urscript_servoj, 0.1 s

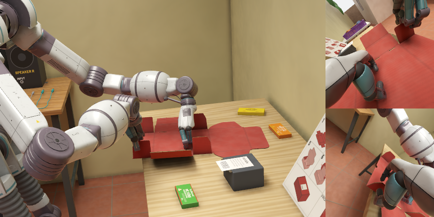R joints 51 37 -73 112 55 -51 -25, 492 46 53, 18 1 -98, 3 100 1, 15, tips 24 33 133, 26 83 135, 9 54 92. L joints 44 24 -35 71 73 -79 -74, 685 134 0, 0 -1 -100, 3 100 -1, 23, tips 24 -29 131, 25 -90 133, 9 -54 88. Torso joints 557. Base. Camera 641 -1610 823, -2 94 -35, 100 -1 -8
servoj([0.8889, 0.6498, -1.2728, 1.9556, 0.9638, -0.8982, -0.4301]) # right
rq_move(222) # right
set_thumb([0.024, 0.033, 0.133]) # right
set_index([0.026, 0.083, 0.135]) # right
set_middle([0.009, 0.054, 0.092]) # right
servoj([0.7686, 0.4237, -0.6033, 1.2418, 1.2734, -1.3797, -1.2891]) # left
rq_move(207) # left
set_thumb([0.024, -0.029, 0.131]) # left
set_index([0.025, -0.090, 0.133]) # left
set_middle([0.009, -0.054, 0.088]) # left
set_torso([0.557])
set_base([0.000, 0.000, 0.0000])

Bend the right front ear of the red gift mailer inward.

servoj([0.8896, 0.6486, -1.2723, 1.9515, 0.9619, -0.8954, -0.4340]) # right
set_thumb([0.024, 0.032, 0.133]) # right
servoj([0.7641, 0.4219, -0.6048, 1.2259, 1.2726, -1.3724, -1.3082]) # left
rq_move(203) # left
set_thumb([0.024, -0.028, 0.133]) # left
set_index([0.025, -0.090, 0.135]) # left
set_torso([0.556])
